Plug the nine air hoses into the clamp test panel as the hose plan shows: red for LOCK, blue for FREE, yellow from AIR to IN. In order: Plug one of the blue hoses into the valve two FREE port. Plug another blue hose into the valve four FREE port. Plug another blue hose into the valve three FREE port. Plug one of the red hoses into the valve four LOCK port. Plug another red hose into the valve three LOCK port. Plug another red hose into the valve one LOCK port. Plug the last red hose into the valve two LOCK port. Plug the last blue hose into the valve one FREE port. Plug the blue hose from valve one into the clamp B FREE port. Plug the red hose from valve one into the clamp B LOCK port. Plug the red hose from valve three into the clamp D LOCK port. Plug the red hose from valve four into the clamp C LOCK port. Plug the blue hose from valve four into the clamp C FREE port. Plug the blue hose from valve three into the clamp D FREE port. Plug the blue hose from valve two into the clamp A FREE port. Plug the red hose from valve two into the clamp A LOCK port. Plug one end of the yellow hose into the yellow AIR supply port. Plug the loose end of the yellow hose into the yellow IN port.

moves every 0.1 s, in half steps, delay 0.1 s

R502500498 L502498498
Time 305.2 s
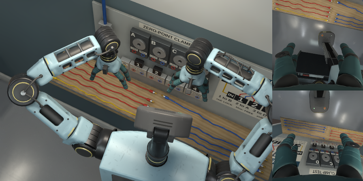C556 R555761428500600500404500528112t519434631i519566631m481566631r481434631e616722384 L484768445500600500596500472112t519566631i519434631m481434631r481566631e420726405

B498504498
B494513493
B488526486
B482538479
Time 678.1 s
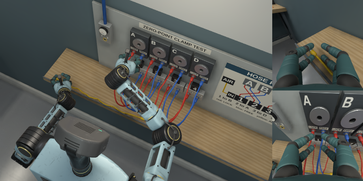C556 R504805494528553580594500467016t519484631i519516631m481517631r481483631e539812405 L411879518471540587595500532017t519516631i519483631m481484630r481517631e387864405

hold
Lt500495500i500504500m500504500
Lt500495500i500504500m500505500r500494500
Lt500495500i500504500m500505500r500494500
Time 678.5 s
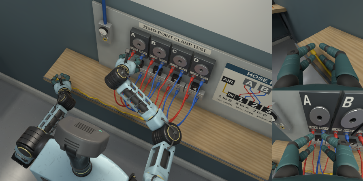C556 R504805494528553580594500467016t519484631i519516631m481517631r481483631e539812405 L411879518471540587595500532008t519511631i519487631m481486631r481512631e387864405

Lt500495500i500504500m500499500r500494499
Lt500495500i500504500m500499500r500493499
Lt500495500i500504500r500493499
Lt500495500i500505500
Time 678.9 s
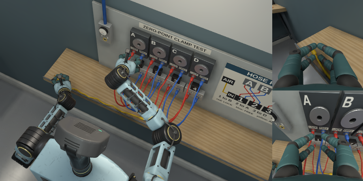C556 R504805494528553580594500467016t519484631i519516631m481517631r481483631e539812405 L411879518471540587595500531000t519505631i519491631m481486631r481508632e387864405

Lt500495500i500505500r500493499
Li500506499
Lt500496499i500508499
Lr500498499
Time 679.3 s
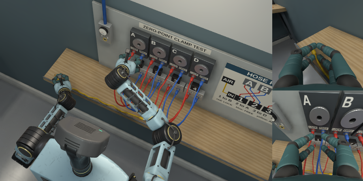C556 R505805494528553580594500467016t519484631i519516631m481517631r481483631e539812405 L412879518471540587595500531000t519504633i519491633m481486632r481505632e387864405

Lt500493497i500509496m500507498r500491496
Lt500483490i500524485m500523489r500476486
L498506496t500472481i500539470m500537476r500462471
L498502496t500466473i500546457m500545463r500456457
L500494496r500457458
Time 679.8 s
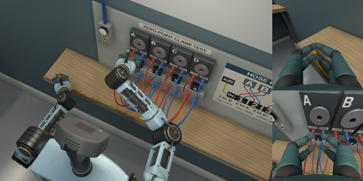C556 R504805494528553580594500467016t519484631i519516631m481517631r481483631e539812405 L411879518471540587595500532000t519502632i519493632m481487631r481503631e387864405

L503478496t500468474r500459459
L508454503m500543464
L520426513t500469475
L529404523e521494556
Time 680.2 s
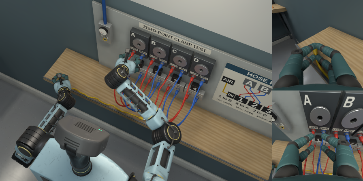C556 R504805494528553580594500467016t519484631i519516631m481517631r481483631e539812405 L412877518471541587595500532000t519501631i519492632m481488631r481501631e387865406

L538388532e530488574
L543382537e537484584
L546378538500502500500e543478586
L547376532500506500500e544474585
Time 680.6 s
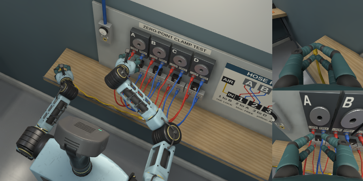C556 R504805494528553580594500467016t519484631i519516631m481517631r481483631e539812405 L417860523471541586595500532000t519501631i519492632m481488631r481501631e392863416

L550376524500512500500e541470578
L554376514503516501500e536468572
L556376506503522501500e533464566
L558378500502526499500e532460564
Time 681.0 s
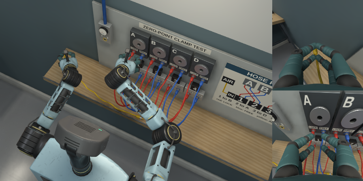C556 R504805494528553580594500467016t519484631i519516631m481517631r481483631e539812405 L425841528475541588596500527000t519501631i519492632m481488631r481501631e399859429

L561382497500528500500e533458562
L565392492500530500500e534458555
L573412481500534500500e529468541
L583434470502540499500m500542465e526480525
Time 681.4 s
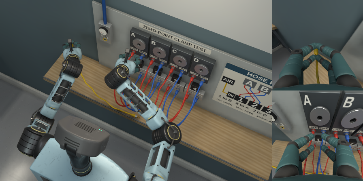C556 R504805494528553580594500467016t519484631i519516631m481517631r481483631e539812405 L435822528488541590599500513000t519501631i519492632m481489630r481501631e404852439

L591458459502546499500e521492510
L595476453502548499500e516500501
L591486455500550500500
L584492463500548500500
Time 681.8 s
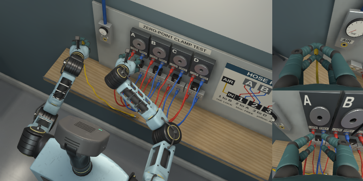C556 R504805494528553580594500467016t519484631i519516631m481517631r481483631e539812405 L449813523509541591599500490000t519501631i519492632m481489630r481501631e408850442

L569496477500548500500
L554500487500544500500m500542465
L538502495499536498500
L523502497499524498500
